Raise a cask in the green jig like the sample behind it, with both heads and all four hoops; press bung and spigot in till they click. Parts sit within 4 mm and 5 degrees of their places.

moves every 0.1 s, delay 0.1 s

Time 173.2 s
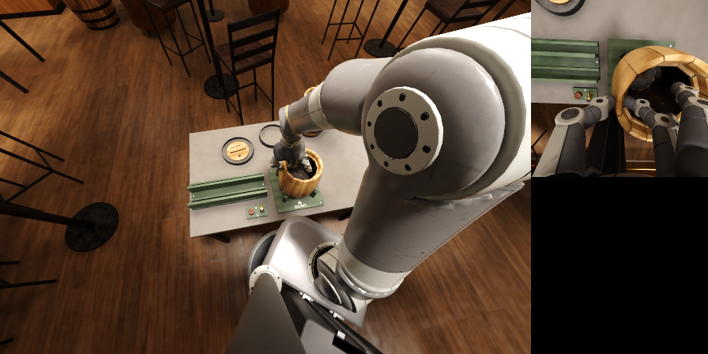C565 R522664336500600500598500517011t500482676i530594676m500516678r470598675e535523270

Rt500496500m500503500
Rt500491500i500514493m500508500r500513492
Rt500493500i500517491r500519488
Ri500521488m500505500r500519487
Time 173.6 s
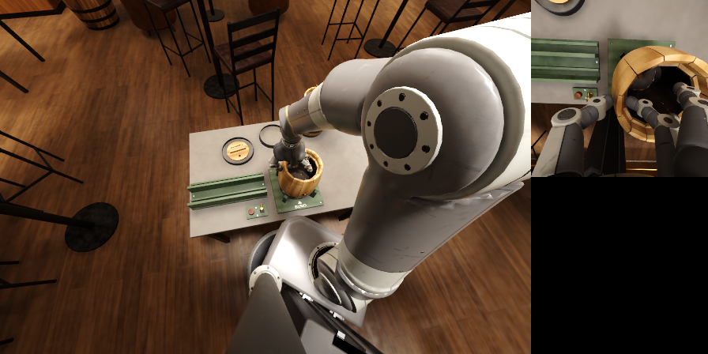C565 R522665336500600500598500517023t500476676i530600673m500522678r470604672e535523270

Ri500515490r500513490
R500499500i500512491r500509492
R500498500i500509493r500506495
R499492501i500506495r500504497
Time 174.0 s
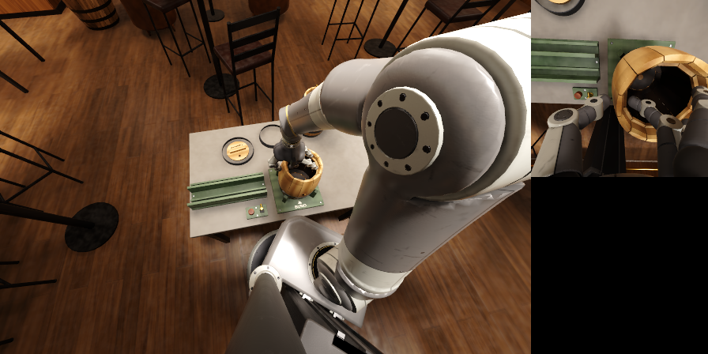C565 R522664336500600500599500517029t500473676i530620661m500525678r470621659e535523270

R497484503500502500500t500498500m500503500r500502498
R490478510500506500500i500501499
R481475518500511500500m500502500
R470478528500516500500e484505508
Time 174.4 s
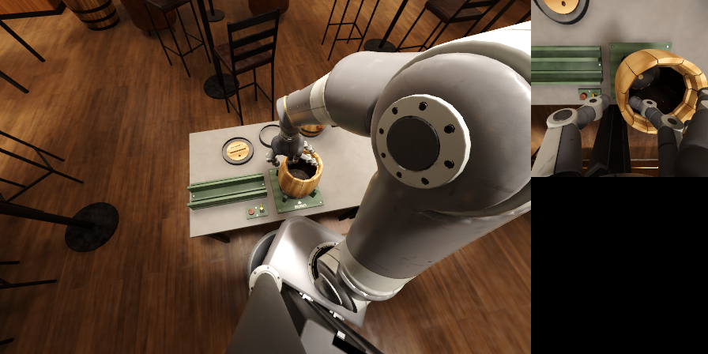C565 R518657339500600500599500511033t500471676i530624657m500527678r470624657e536522268

R463482535500520500500
R459487539500522500500
R459490541500523500500
R459493541500523500500
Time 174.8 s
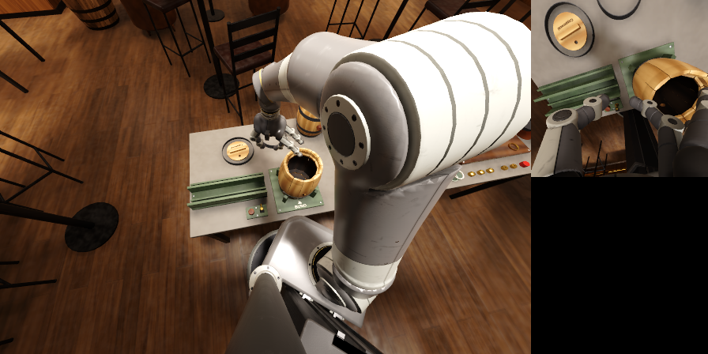C565 R502649354501600500598499479033t500471676i530625657m500527678r470624657e527525273

R459498540500523501500
R461506538501523501500
R465515535501521501500
R469527529501519501500
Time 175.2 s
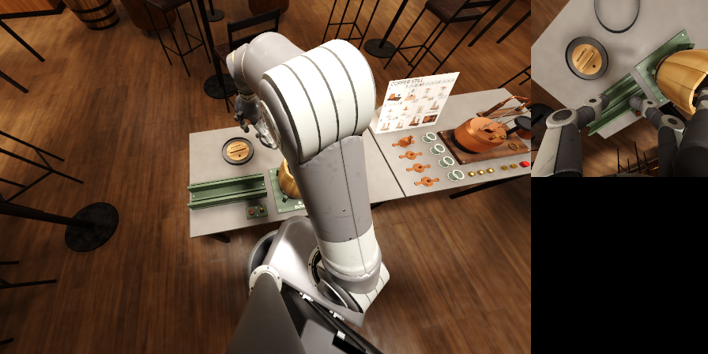C565 R484650372501600499584499446033t500471676i530625657m500527678r470624657e514536286

R474538525501517500500
R479547522501516500500
R481552520502515501500
R482554519502515501500
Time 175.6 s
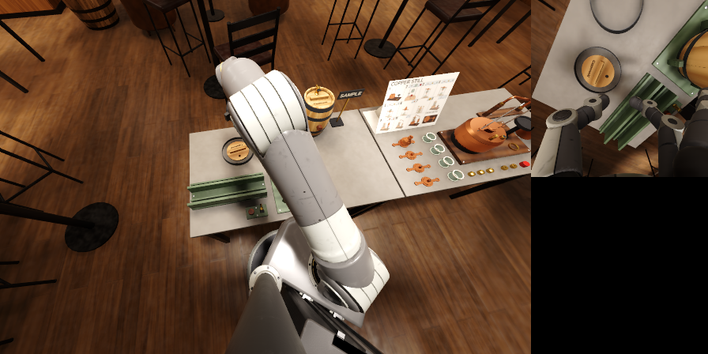C565 R473667382501600498567498426033t500471676i530625657m500527678r470624657e502552298

R482553518501515501500
R482553518501515501500
R482553519501515501500
R484548517501513501500
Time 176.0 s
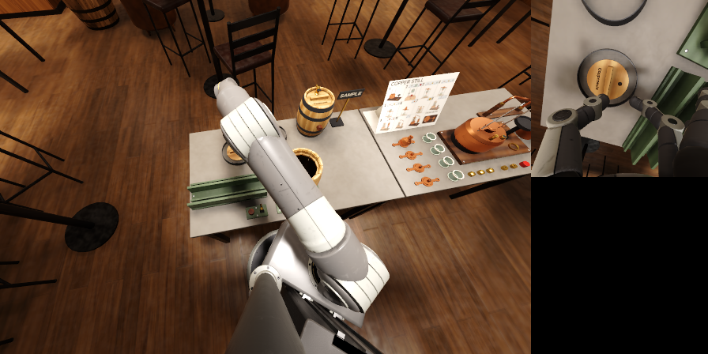C565 R464691390501600498548498412033t500471676i530625657m500527678r470624657e493573308

R487541515502511501500
R491528511502508501500
R496517506501505500500
R499507503
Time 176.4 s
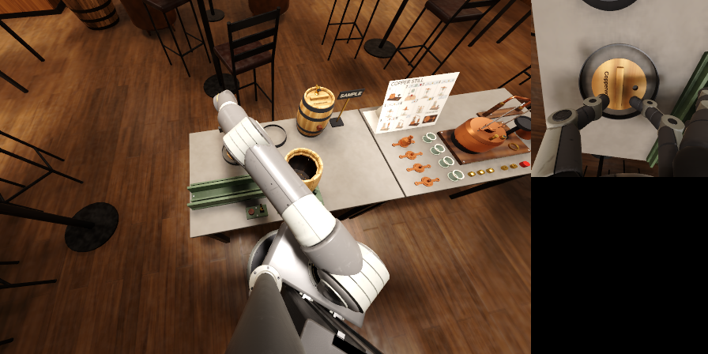C565 R459706396500600499534499406033t500471676i530624657m500527678r470624657e490592314

R500502501501500501500
hold
hold
R502503499
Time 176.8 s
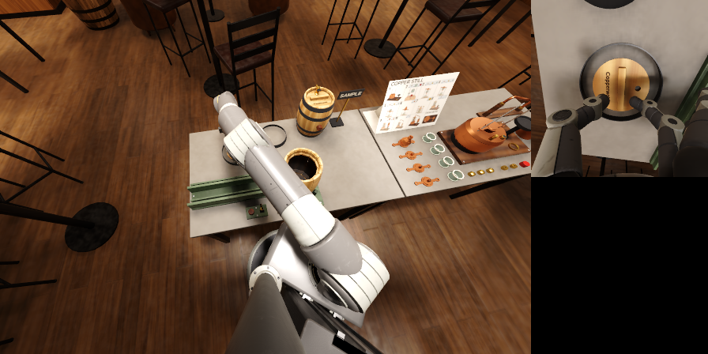C565 R458708397500600500533500406033t500471676i530624657m500527678r470624657e490594314

R502508498500499500500
R502514498
R502519498t500504500m500496500
R502520498t500505500m500495500
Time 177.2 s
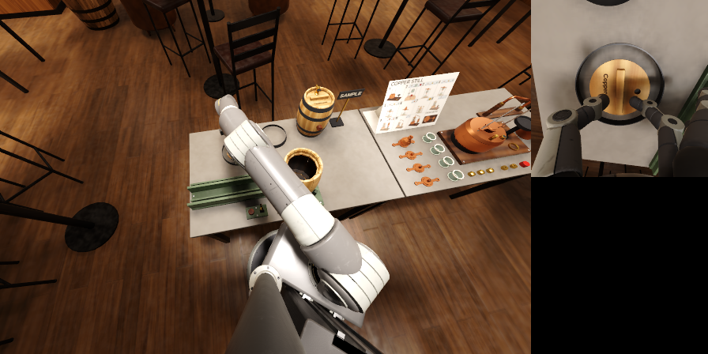C565 R459712396500600500534500406033t500471676i530624657m500527678r470624657e490595315

R501516499501499500500t500505500m500495500
R500510500t500505500m500495500
R500505500500500500500t500505500m500495500
Rt500505500m500495500
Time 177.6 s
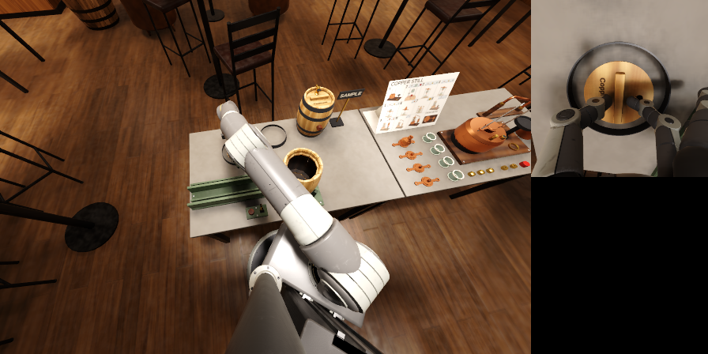C565 R459718395500600500535500406022t500476676i530624657m500521678r470624657e489599315

R501501500t500505500m500495500
Rt500505500m500495500
Rt500501500m500495500
Rt500505498i500499501m500492497r500499501
R500500500t500513494i500494505m500479490r500497503
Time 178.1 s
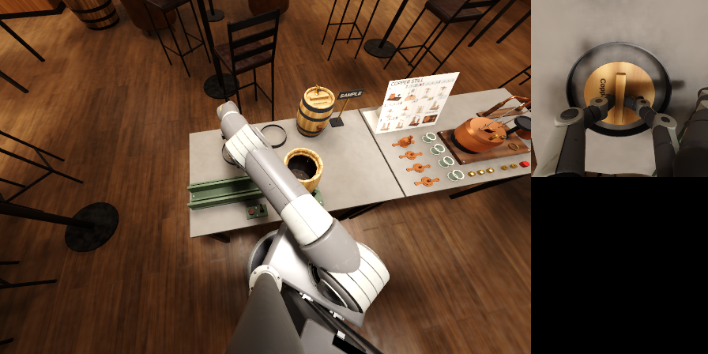C565 R459719395500600500534500406013t500480676i530624657m500517679r470624657e489600315

Rt500522490i500493506m500468483r500494505
Rt500523489i500492506m500466481r500492506
R500498500i500492506r500492506
R500495500i500492506r500492506
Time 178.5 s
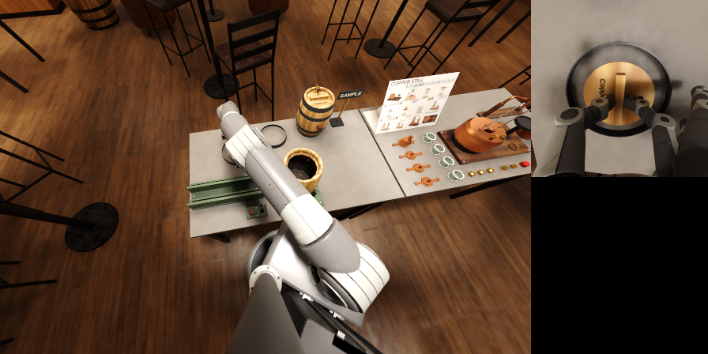C565 R459719395500600500534500406009t500482675i530617663m500515678r470618662e489600315

R501491500i500492505r500492505
R502483498500497500500i500492505r500492505
R505473496500494500500i500492505r500492505
R510462493500487500500i500492505r500493504
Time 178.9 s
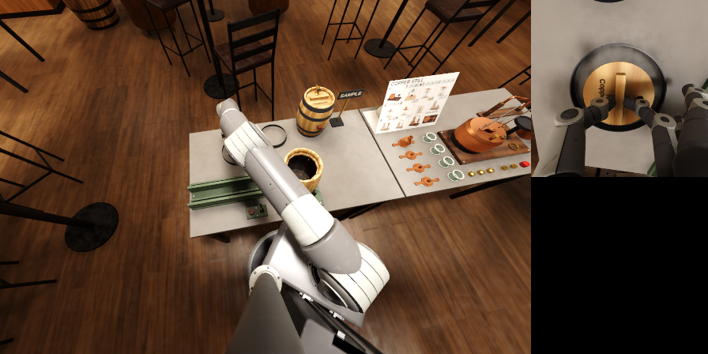C565 R460714395500600500537500407009t500482675i530607670m500515678r470608668e490597315

R516454489500480500500i500492505r500493504
R521448486500475500500i500493504r500493504
R524445483499471499500
R525444482499468499500r500494503
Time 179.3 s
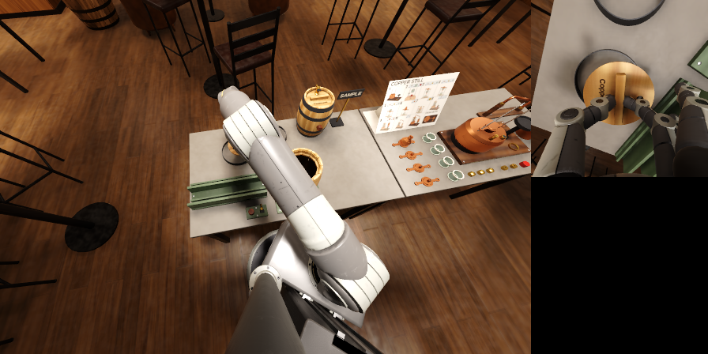C565 R467693390499600501565501424009t500483675i530598675m500515678r470600673e493576310

R525443482499468499500
R526443482499468499500
R526444482499468499500
R527446481499467500500
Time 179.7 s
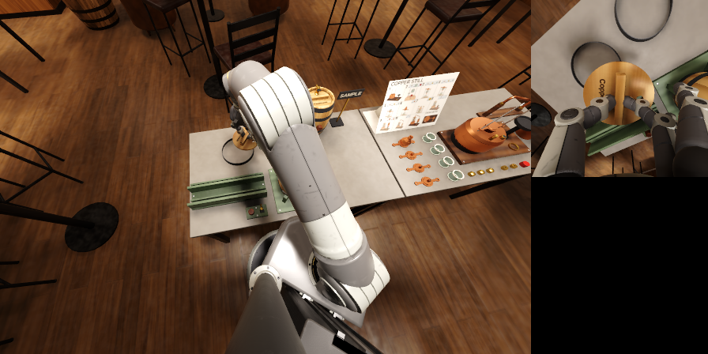C565 R479669382500600501593500463009t500483675i530597676m500515678r470596675e505553301

R529451480499466500500
R534462476499463499500
R540474473499460499500
R545487469499456499500
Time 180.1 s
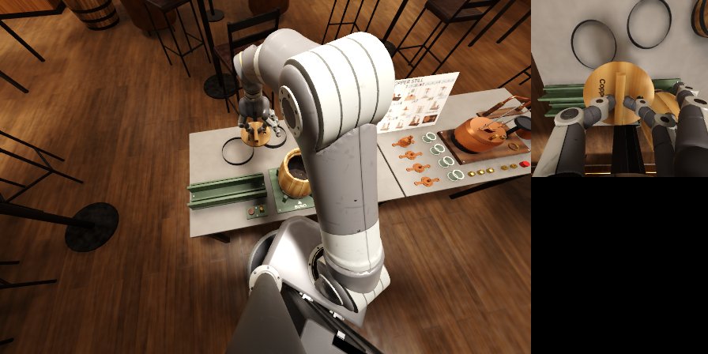C565 R492650372500600501599500517009t500483675i530597676m500515678r470595676e519536290

R549495467499454499500
R549499466499455499500
R547500467499457499500
R545501468499458499500
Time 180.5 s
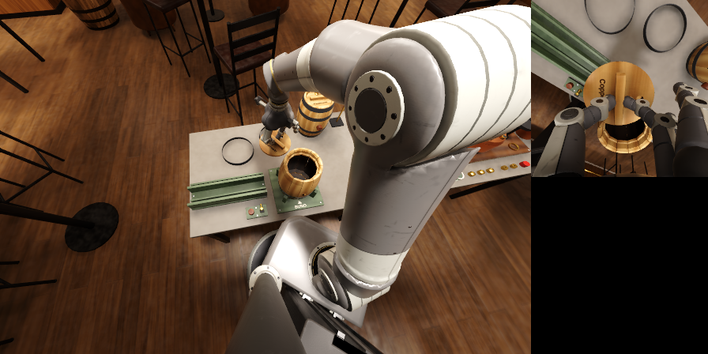C565 R513648358500600501565499576009t500483675i530597676m500515678r470595676e534526279

R544501469499459499500
R542501470499461500500
R540501472499463500500
R532501478499470499500
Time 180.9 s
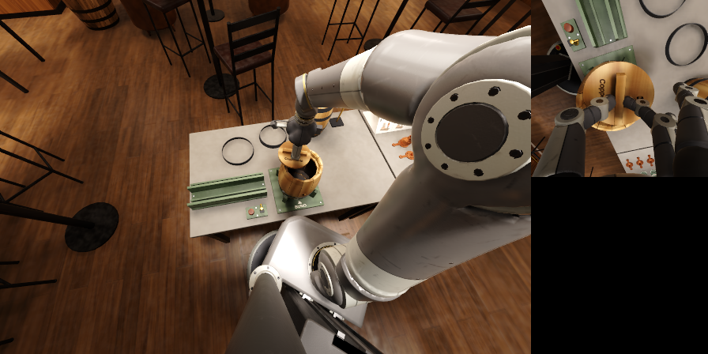C565 R532649344499600501509499600009t500483675i530597676m500515678r470595676e544521267

R521500486499480499500
R511500493499489499500
R504500497
hold
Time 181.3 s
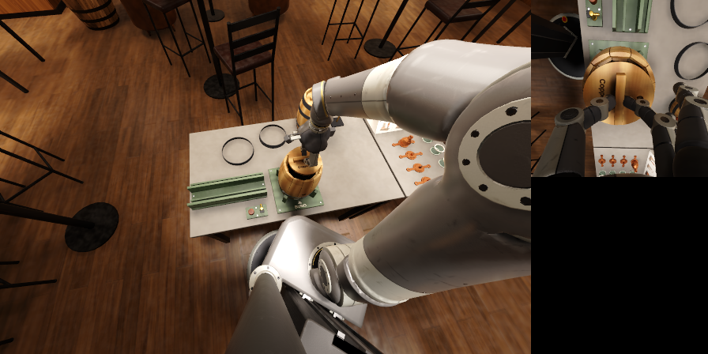C565 R541649339500600500482500598009t500483675i530597676m500515678r470595676e547519261

R500499500
hold
R500501500501499500500
R500504500
R500509500502498500500
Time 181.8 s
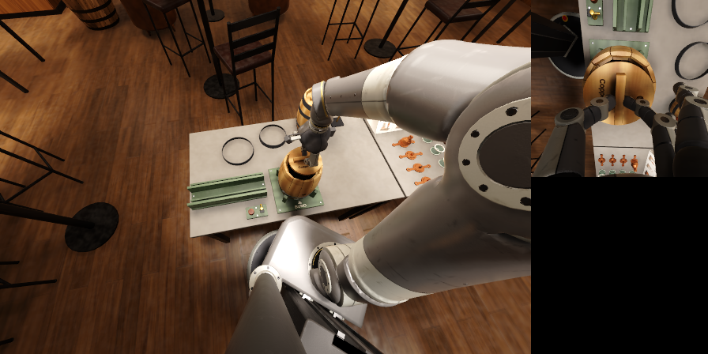C565 R541649339500600500482500598009t500483675i530597676m500515678r470595676e547519261

R500514500502498500500
R500516499502499500500
R500516500
R500515500
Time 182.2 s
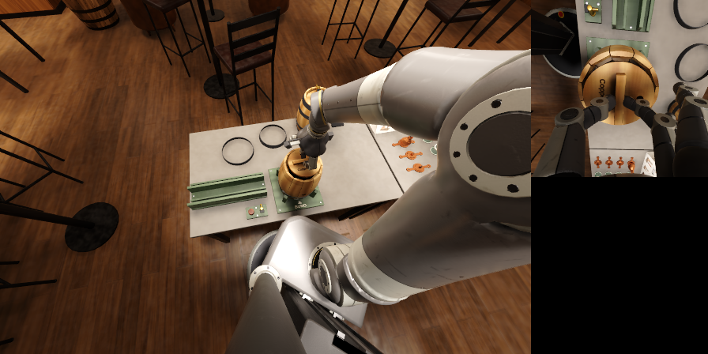C565 R541655339500600503480497598009t500483675i530597676m500515678r470595676e547520263

R500513500
R500509500
hold
R500501500t500511496m500482492
